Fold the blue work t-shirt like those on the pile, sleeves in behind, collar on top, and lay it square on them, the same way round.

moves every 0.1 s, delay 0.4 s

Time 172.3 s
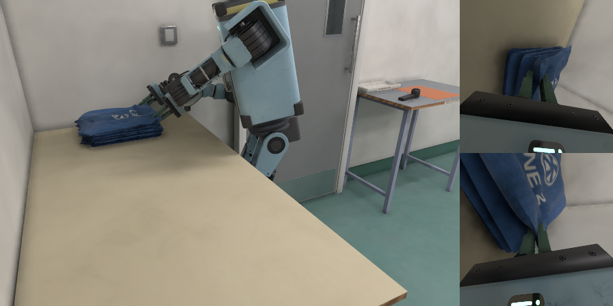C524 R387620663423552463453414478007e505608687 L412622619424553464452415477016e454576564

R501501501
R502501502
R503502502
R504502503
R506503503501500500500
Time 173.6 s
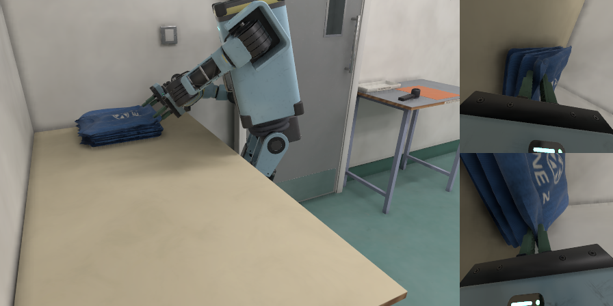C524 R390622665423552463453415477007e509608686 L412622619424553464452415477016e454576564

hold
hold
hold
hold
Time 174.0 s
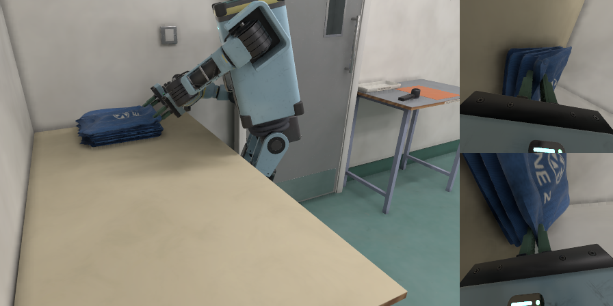C524 R391623665423553464452415477007e510608686 L412622619424553464452415477016e454576564

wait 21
R499498500500500500510 L499499500500500500507
R498497500500500500515 L498497499500500500514
R498496499 L498496499
R498497499500500500507 L499499499
R498496499 L499498499
R499497499
R500498500 L501500501
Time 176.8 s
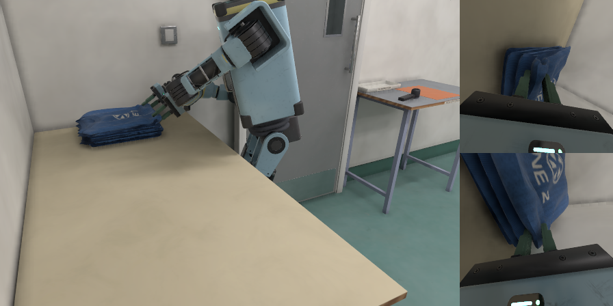C524 R391622665423553464452415477022e509608686 L412621618423553464452415477030e454575564

R502499501501500499500 L502501501501501500500
R504500502 L503500501501502500500
R506500502 L504500501501503500500
R507500503500499499500 L505500503502503500500
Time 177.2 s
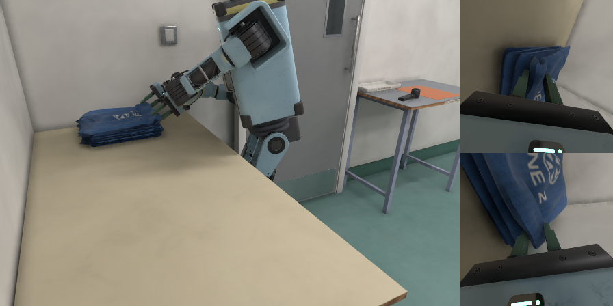C524 R390620665423553464453415477029e508608686 L412621618424553464452415477030e453575563

R507499504501499498500 L506499504503503500500
R508499504501500498500 L507499504503503500500
R509500504501500498500 L508500503502504499500
R509499504 L509500503502504499500
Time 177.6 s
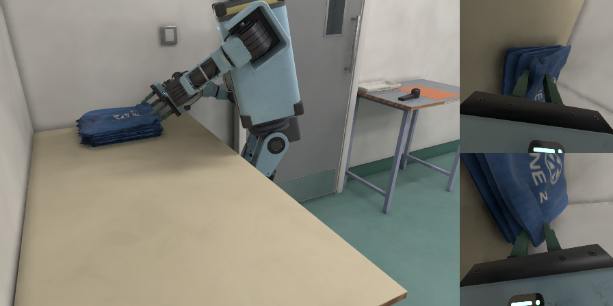C524 R392620665423554464452416477029e509608687 L413621619423554466451416477030e453576562

R508499504500500499500e506499500 L509499504503503500500
R508499504500500498500 L509498505503503500500
R507498504501500498500 L509498505502503499500
R506499504 L508499504502502499500
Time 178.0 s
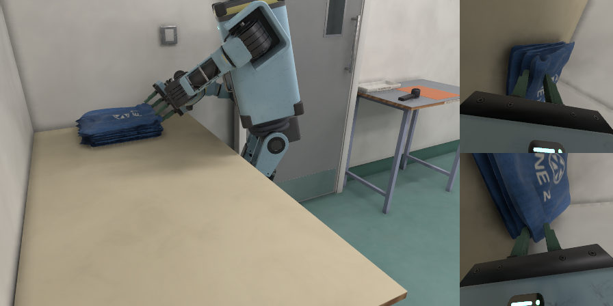C524 R395620667425556465449417475029e512607689 L416621620421556473450417476030e453576560

R506499503 L507498503502502499500
R505499502 L506498503
R503499501500500499500 L504499502
hold
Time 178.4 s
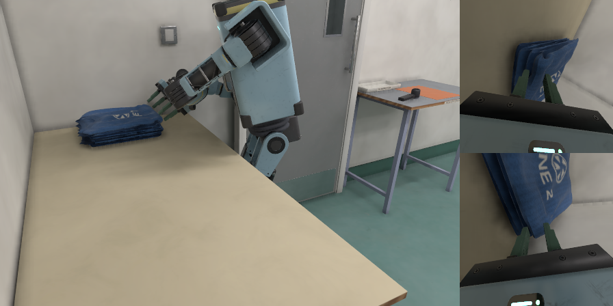C524 R399619669427558465448419475029e514607690 L420620622421557479448418475030e453577559

hold
hold
R500495499500500500503 L501495498500500500503
R501489498500500500505 L501489496500500500504
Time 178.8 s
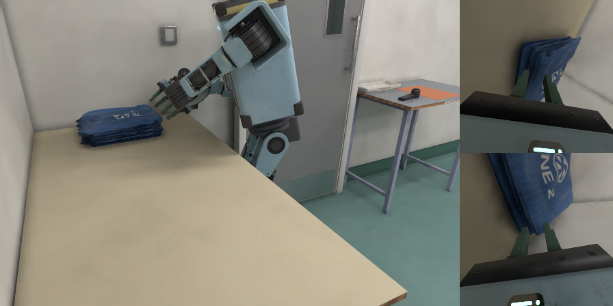C524 R401619670427559465447419474029e516606691 L422619623421558481447419475030e453577559

R500484497 L501485494
R500483496500500500503 L501483494500499500504
R500482495e493502498 L501482494e492491497
R499482495e492502497 L502482495e479468503
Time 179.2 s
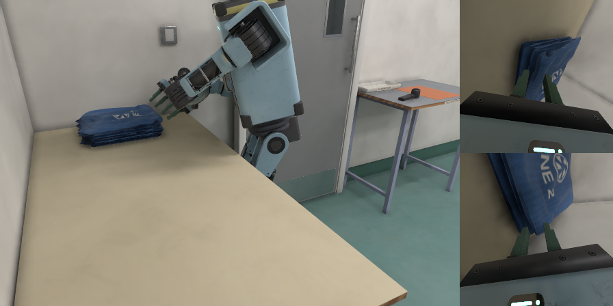C524 R401619670427559465447419475029e515606691 L422619623421558481447419475030e453577559

R499480495500500500504 L501481492499499499504e472449507
R498477494 L500477490498498499500e476447506
R498475493500500500504 L501475488498498498504e482454503
R497473492 L500473487499498498500e486458500
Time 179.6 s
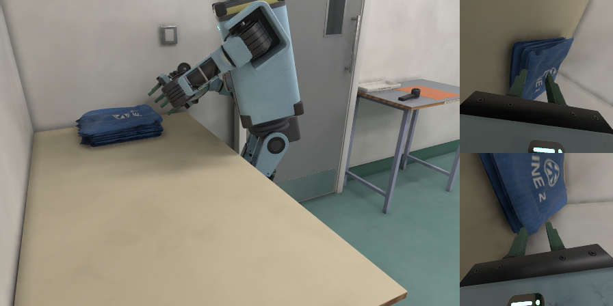C524 R401611668427559465447419475037e513606691 L423611621421558481447419474038e451575556

R496472491500500500504 L498472487499497498504e489461497
R494471490 L496471486499497498500e491465494
R493471489500500500505 L495472486499497498504e492468491
R492472488 L493472485499498498500e494465490
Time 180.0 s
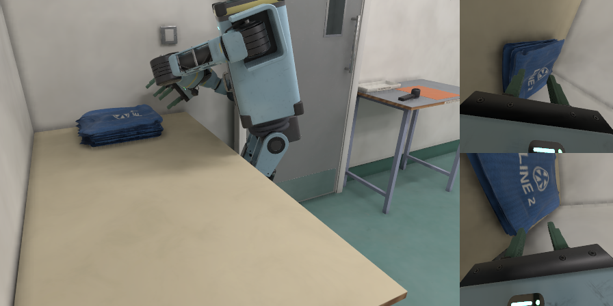C524 R400601666427559465447419475045e507606691 L424601617422558479447419475046e440553558

R491472489500500500504 L492471485499498498505e496459490
R490472488 L491473485498498498500e498456490
R490474488500500500504 L490475485498498498504e501456490
R489476488 L489475485499498498500e503456489
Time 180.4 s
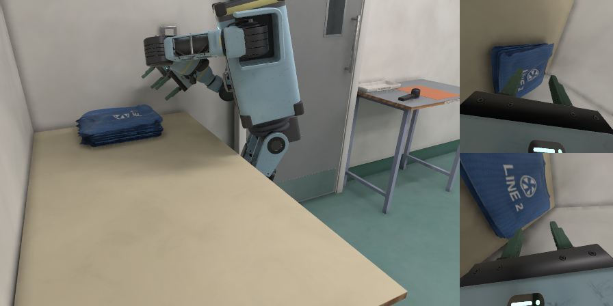C524 R398588661427559466447419475054e496606691 L422589611424560475445421474054e436538556

R489477488500500500503 L489477485499497498503e505459489
R490480489e474489498 L489480486e506466490
R490481490e477487502 L489480488499498499500e507468490
R491484491e480487505 L491483489e508472492
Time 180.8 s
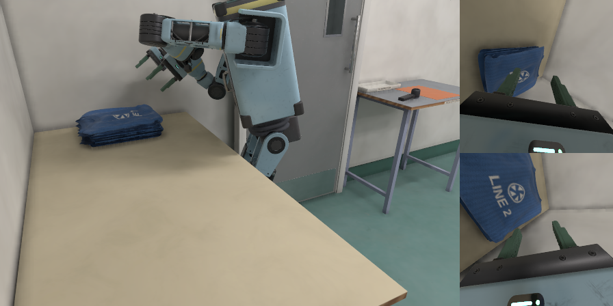C524 R394576656427559466447419475062e482602690 L419577605427562472444422474063e435519551

R492486492500499500504e483487507 L491485490500499499504e507478492
R493488493e486488507 L492488492500499499500e504486491
R495492495e490492505 L495492494
hold
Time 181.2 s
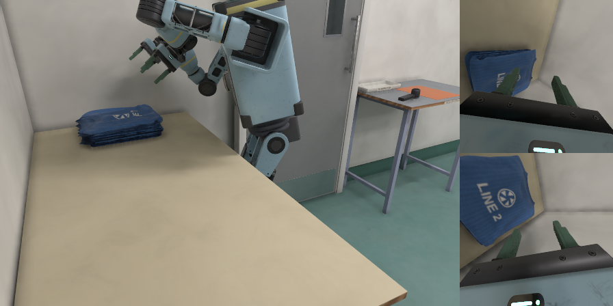C524 R389567651427559466447419475065e470597689 L414567599429563469443423473066e438503547

R499499499
hold
hold
hold
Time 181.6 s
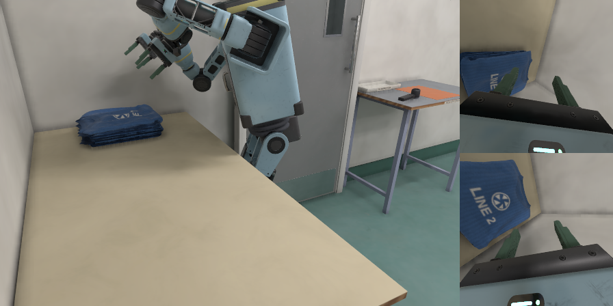C524 R386562648427559466447419474069e464592691 L411562595430564468442423472070e440496543

hold
hold
hold
hold
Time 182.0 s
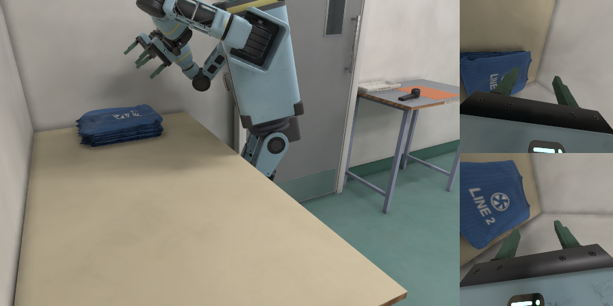C524 R386561648427559465447419474069e464592691 L411561595430564468442423472070e440496543

hold
hold
hold
hold
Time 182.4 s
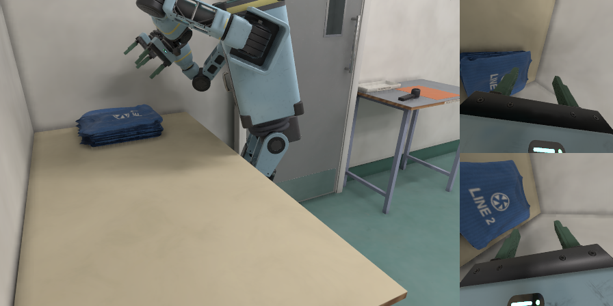C524 R386562648427559465447419474069e464592691 L411562595430564468442423472070e440496543

hold
hold
hold
hold
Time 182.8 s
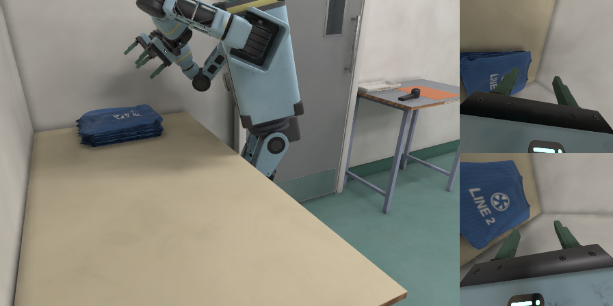C524 R386562648427559465447419474069e464592691 L411562595430564468442423472070e440496543

done
